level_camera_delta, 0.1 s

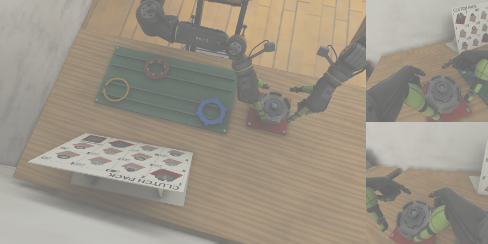R 260 787 321, 64 75 -15, -21 -2 -98, 72, tips 15 -12 123, 15 106 124, 6 44 74, -10 40 66, -21 39 60. L 348 782 307, -47 88 9, 22 2 97, 72, tips 15 13 123, 15 -106 124, 6 -44 74, -10 -40 66, -22 -39 59. Base. Camera 881, -3 95 30, 100 3 0

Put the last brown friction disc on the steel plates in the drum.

R499500499500500500501t500500500i500500500m500500499r500500500l499500499 L498500500500500500501t500500500i500500500m500500500r500500500l501500500 B500500500
